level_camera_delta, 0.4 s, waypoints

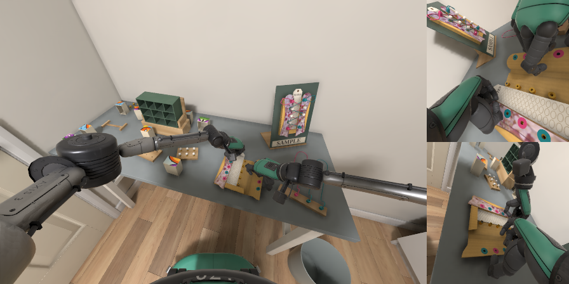R 173 515 286, -2 100 9, -66 -8 75, 31, tips 16 15 108, 16 79 109, 6 43 74, -10 40 66, -21 39 59. L 100 536 417, 2 100 5, -87 5 -50, 0, tips 16 -38 101, 19 -57 104, 6 -43 72, -10 -40 64, -22 -40 59. Base. Head 0 41. Camera 538, 0 72 70, 100 0 0

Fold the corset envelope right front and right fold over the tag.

R496498504500500501499t502502500i500501500m500500500r500500500l499500500 L496523499499500500503t502504505i499497504m500500499r500500499l500500500 B500500500
